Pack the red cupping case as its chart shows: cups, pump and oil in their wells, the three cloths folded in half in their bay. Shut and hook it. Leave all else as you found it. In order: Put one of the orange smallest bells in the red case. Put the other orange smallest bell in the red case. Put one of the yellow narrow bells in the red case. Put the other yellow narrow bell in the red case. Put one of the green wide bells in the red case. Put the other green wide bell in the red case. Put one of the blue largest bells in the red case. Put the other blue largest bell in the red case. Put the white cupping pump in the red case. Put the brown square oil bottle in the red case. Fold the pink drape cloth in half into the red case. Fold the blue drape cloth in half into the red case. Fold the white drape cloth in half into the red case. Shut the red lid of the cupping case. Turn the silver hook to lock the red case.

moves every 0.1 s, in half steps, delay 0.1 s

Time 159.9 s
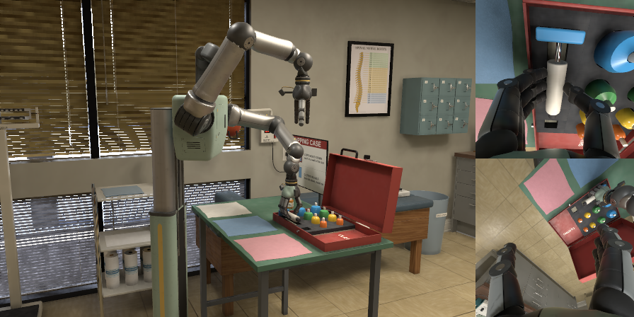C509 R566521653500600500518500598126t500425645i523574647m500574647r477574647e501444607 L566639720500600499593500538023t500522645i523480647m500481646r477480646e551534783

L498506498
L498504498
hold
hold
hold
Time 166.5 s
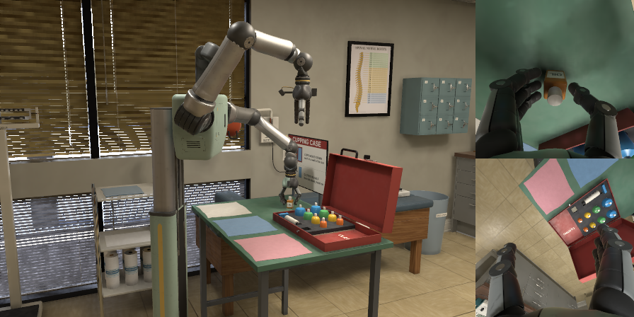C509 R566521653500600500518500598126t500425645i523574647m500574647r477574647e502443607 L576644798500600500594500467041t500531645i523472647m500472647r477472647e521524816

Lt500494500i500506500m500505500r500505500
Lt500494500i500506500m500505500r500505500
Lt500494500i500506500m500505500r500505500
Lt500500499i500501500m500501500r500505500
Lr500505500
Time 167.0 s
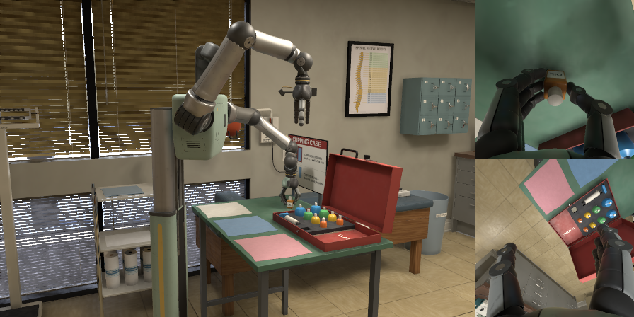C509 R566521653500600500518500598126t500425645i523574647m500574647r477574647e502443607 L575644798500600500594500467031t500525646i523478647m500477647r477479647e521524816

Lt500500499i500500499r500505500
Lr500505500
Lr500505500
Lr500506500
Lr500506500
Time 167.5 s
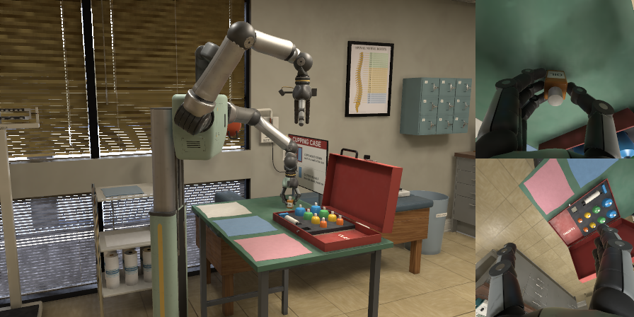C509 R566521653500600500518500598126t500425645i523574647m500574647r477574647e502443607 L576644798500600500594500467032t500526645i523478647m500476647r477486647e521524816

Lr500506500
Lr500506500
Lr500506500
Lt500496499i500503499m500504499r500501499
Lt500492498i500505499m500506499r500500499
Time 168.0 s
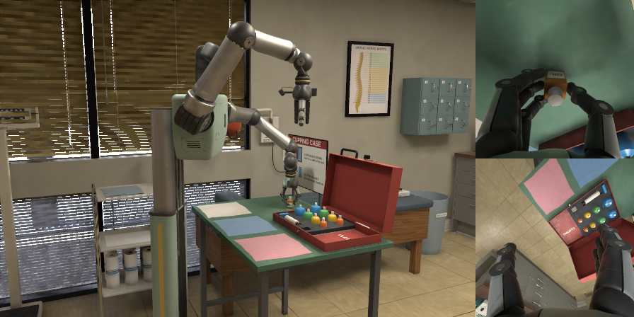C509 R566521653500600500518500598126t500425645i523574647m500574647r477574647e502443607 L576644798500600500594500467032t500526645i523478647m500477647r477494647e521524816

Lt500488497i500506498m500507498r500501498
Lt500490497r500503498
Lt500490497i500506498m500508498r500504498
Lt500492498i500505499m500507498r500502499
Lt500494498r500500501
Lr500499501
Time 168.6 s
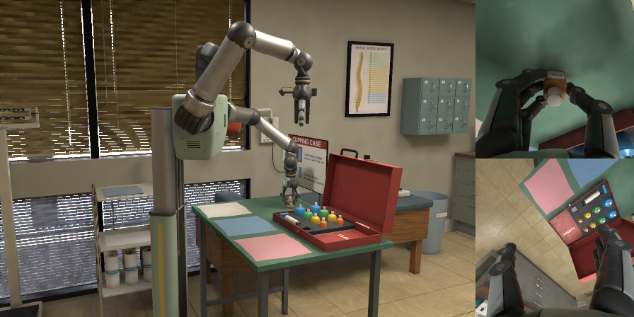C509 R566521653500600500518500598126t500425645i523574647m500574647r477574647e502443607 L576644798500600500594500467030t500524644i523479646m500477647r477496645e521524816

hold
L498492498i500504499m500506499
L498480498
L500466498
L500452498
L498444498
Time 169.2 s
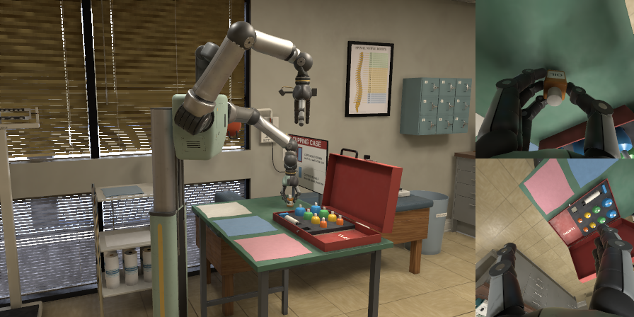C509 R566521653500600500518500598126t500425645i523574647m500574647r477574647e502443607 L576639798501600500594500467030t500525644i523479647m500477647r477496645e518522817

L498438498
L497442495t500492498i500505499m500507498r500501499
L495448487500496500500t500491498m500508498r500502499
L492458471500492500500t500490497i500506498
L487468452500486500500m500508497
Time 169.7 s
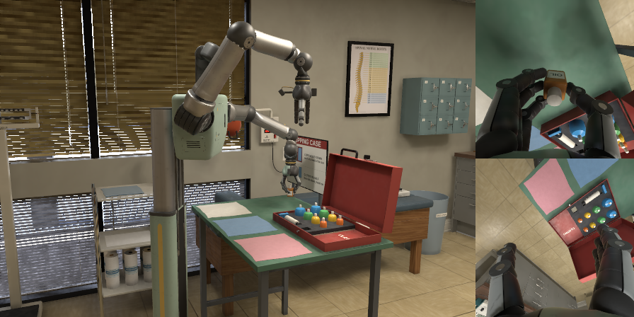C509 R566521653500600500518500598126t500425645i523574647m500574647r477574647e502443607 L575624796501600500595499469029t500524644i523479647m500477647r477496645e514518820

L485476432500480500500i500507498m500509497
L480484416500476500500
L477490405500474500500e537496482
L477492405498474500500e540494479
L477490405498472500500
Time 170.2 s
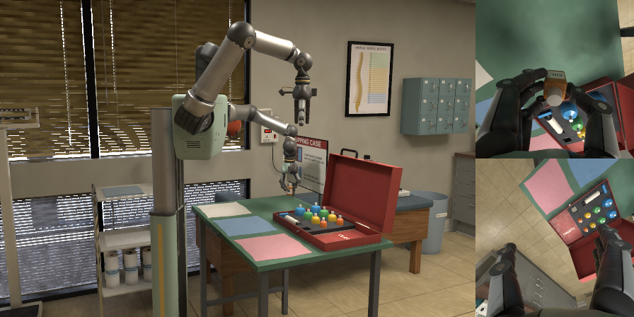C509 R566521653500600500518500598126t500425645i523574647m500574647r477574647e502444607 L571620775501600500599499489029t500524644i523479646m500477647r477497645e520518817

L475490405500472500500
L477490405500472500500
L479490402498472500500
L485494403498476500500
L496496405498480500500e565504439
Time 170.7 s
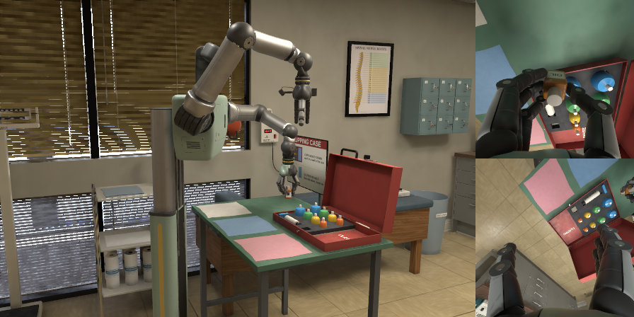C509 R566521653500600500518500598126t500425645i523574647m500574647r477574647e502444607 L565618751500600500599500513029t500524644i523479646m500477647r477497645e531518809

L506500405498484500500e567502430
L514504405500488500500e566504424
L519506406500490500500t500492498i500506499m500508498r500499501e560510419
L521504406498492500500t500493498i500505499m500507498r500498501e554508417
L518504404498492500500e552490409
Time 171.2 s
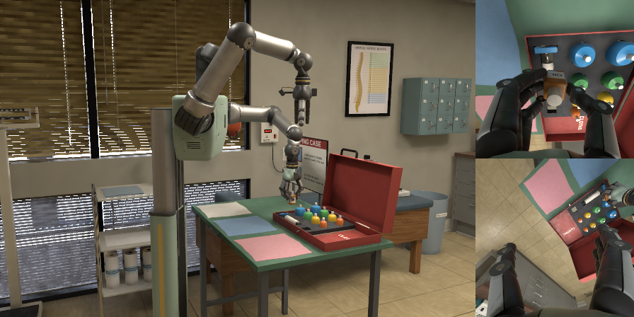C509 R566521653500600500518500598126t500425645i523574647m500574647r477574647e502444607 L569619723500600500596500528029t500524645i523479647m500477647r477497645e552520785

L519504406500490498500r500499500e547490404
L521506409500490498500e537504408
L518508414500492500500
L515510427500494500500
L511516446
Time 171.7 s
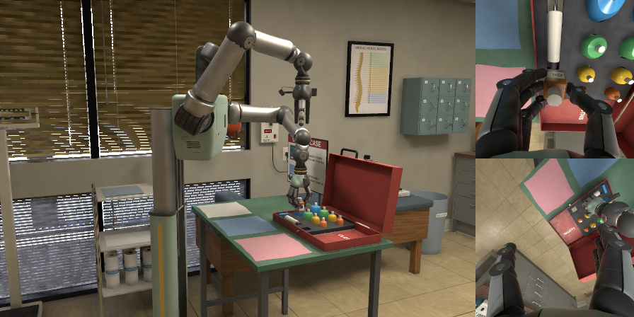C509 R566521653500600500518500598126t500425645i523574647m500574647r477574647e502444607 L575621698499600500593501536029t500524645i523479647m500477647r477496645e561521761

L510522459498498498500
L507526468
L507530474500498498500
L507534476
L506532478500500500500
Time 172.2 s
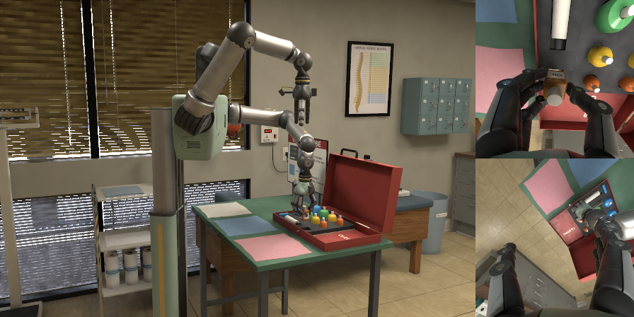C509 R566521653500600500518500598126t500425645i523574647m500574647r477574647e502444607 L578628689500600500593500538029t500524645i523479647m500477647r477496645e562525753

L505524485
L502514491
L497506497
hold
hold
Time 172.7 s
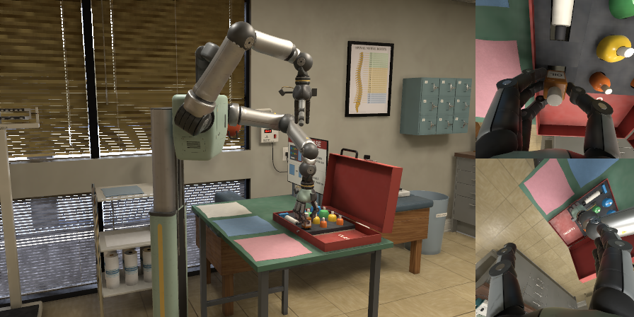C509 R566521653500600500518500598126t500425645i523574647m500574647r477574647e502444607 L579634685500600500593500538029t500524645i523479647m500477647r477496645e562529748

hold
hold
hold
L498496502
hold
hold
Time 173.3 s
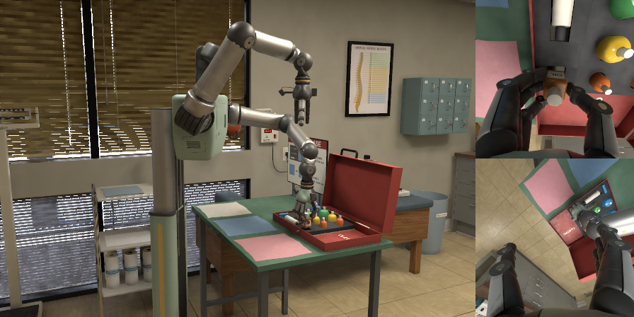C509 R566521653500600500518500598126t500425645i523574647m500574647r477574647e502444607 L579634686500600500593500538029t500524645i523479647m500477647r477496645e562529749

hold
L498502502500496500500
L499504504500492500500
L498508502
L498510500
L498512500
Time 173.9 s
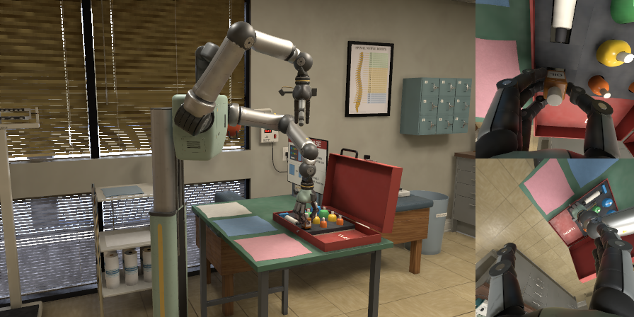C509 R566521653500600500518500598126t500425645i523574647m500574647r477574647e502444607 L579636686500600500591500541029t500524645i523479647m500477647r477496645e562530749

L498512500
L498514500
L498512500
L498508500
L498506500
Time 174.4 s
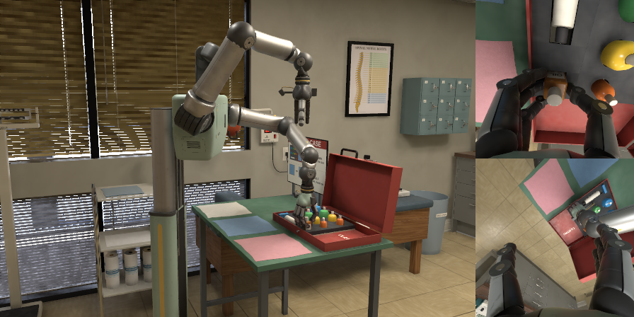C509 R566521653500600500518500598126t500425645i523574647m500574647r477574647e502444607 L579639686500600500591501541029t500524645i523479647m500477647r477496645e561532748

L498504500
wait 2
Lt500495499i500504499m500505499r500501500
Lt500498500i500501500m500502500r500501500
L498500500t500501500i500499500m500499500r500499500
hold
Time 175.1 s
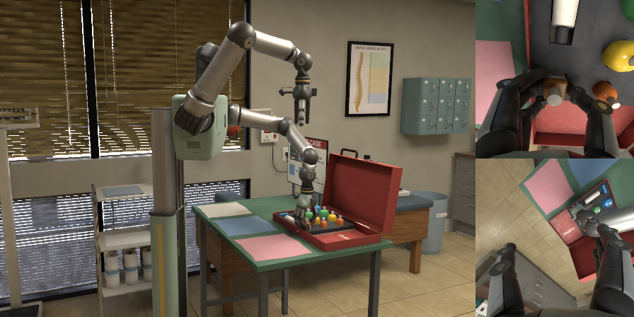C509 R566521653500600500518500598126t500425645i523574647m500574647r477574647e502444607 L579640686500600500591500541031t500525645i523479647m500477647r477496645e561533748

Lt500501500i500499500m500499500r500498500
Li500499500m500499500r500498500
Lt500503500i500497500m500497500r500496501
Lt500507500i500493500m500494500r500488501
Li500495500m500495500r500485501
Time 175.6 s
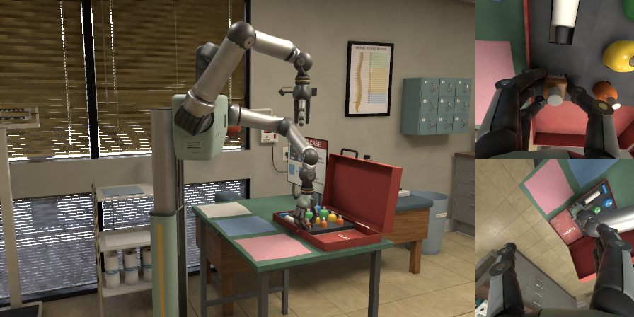C509 R566521653500600500518500598126t500425645i523574647m500574647r477574647e502444607 L579641686500600500591500541036t500527645i523476647m500474647r477493646e561533748

Lt500504500m500498500r500485501
Lt500501500m500501500r500487501
Lt500498500m500501499r500491500
hold
hold
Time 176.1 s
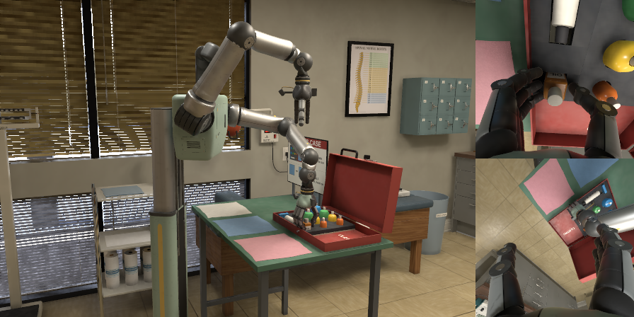C509 R566521653500600500518500598126t500425645i523574647m500574647r477574647e502444607 L579641686500600500591500541043t500532645i523472647m500471647r477475647e561533748

R490506494500498500500t500503500i500497500m500497500r500497500 L498486500t500502500i500496500m500496500r500495500
R485512489500496500500t500507500i500493500m500493500r500493500 L498472500t500506500i500493499m500493500r500492500
R480520482500494500500t500510500i500491500m500491500r500491500 L498458498e505472503
R475526477500494500500t500511500i500490500m500490500r500490500 L498448498
R467534470500492500500t500509500i500490500m500490500r500490500 L498442498
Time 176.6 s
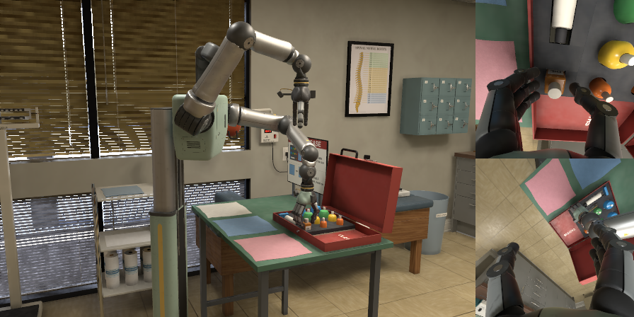C509 R563524650500600500515500599115t500433646i523565647m500565647r477565647e501445601 L579634686500600499591500541051t500535645i523466646m500466646r477466646e562528750

R464540465500488500500t500507500i500489500m500489500r500489500 L498444498500498500500
R461546459500488500500t500506499i500489499m500489499r500489499 L497450497500494500500
R458548458500488500500t500506499i500489499m500489499r500489499 L494462493500488500500
R456552458500486500500t500507499i500489500m500489500r500489500e485518450 L493472487500482500500e503478485
R455554463500486500500t500508499i500489500m500489500r500489500 L491484486502476500500e503472477
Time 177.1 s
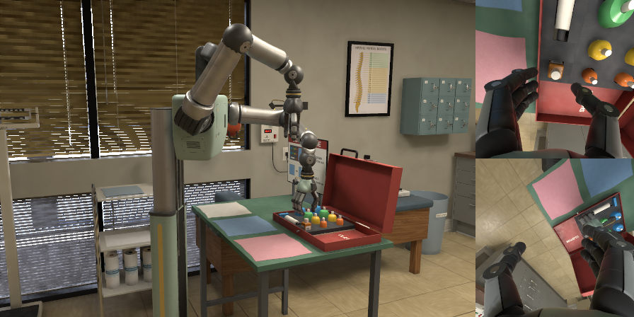C509 R553537640500600500504500600088t500443645i523549646m500549646r477549646e497450586 L579621685500600499588500547053t500536645i523465646m500465646r477465646e563521750

R457556470500486500500t500509500i500489500m500489500r500489500 L488492484500470500500
R460558478500488500500t500509500i500495500m500495500r500495500 L488496482500466500500
R463564490500488500500t500510500i500495500m500495500r500495500 L490498482500466500500
R465566497500488500500t500510500i500496500m500496500r500496500 L490496482500468500500e500496482
R466570503500488500500t500510500 L490496484500468500500e503486475
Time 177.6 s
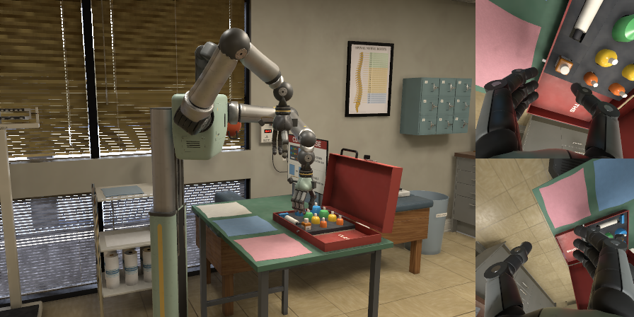C509 R543552633500600500493500600068t500453645i523538646m500538646r477538646e497455578 L577620681500600500573500568053t500536645i523465646m500465646r477465646e563520746

R467570507500488500500t500504500i500495500m500495500r500495500 L490496482500468500500e501494477
R465570508500488500500t500501500i500499500m500499500r500499500 L486498483500466500500e500506482
R465572510500488500500t500502500e536524507 L486498481500466498500e500508482
R467572509500490500500t500503500 L484504481500468498500e500514480
R467570509500490500500 L481506479498468500500e501504475
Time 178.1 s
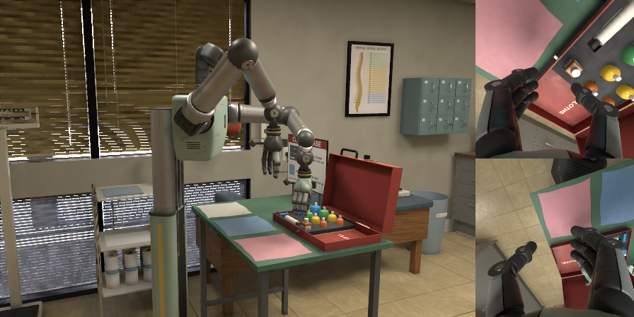C509 R534574635500600500480500598056t500461645i523534646m500534646r477534646e506464577 L573619675501600501545499589053t500536645i523465646m500465646r477465646e563520740

R465572508500488500500e548546504 L477510478498466500500e498496474
R465572508500488498500e552564495 L477510478500466500500e499504476
R469572507500490498500 L475510479500466500500e497518478
R469574509500490500500 L475510479500466500500e497520478
R472572510500490500500e546580502 L477510478498468500500
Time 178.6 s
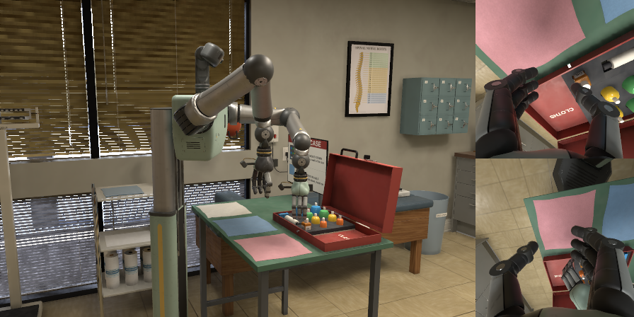C509 R525594637500600500471500596054t500463645i523535646m500535646r477535646e520478580 L568622668500600501514499599053t500536645i523465646m500465646r477465646e563522734

R474572512502492500500e540592494 L477510480498468500500
R478572513502494500500e536596496 L477510478500466500500e499508478
R480570512500494498500e530590506 L475510479500468500500e496498470
R482566512500496498500 L477510480500468498500e496504472
R484560512500496500500e516572507 L478508482500470498500
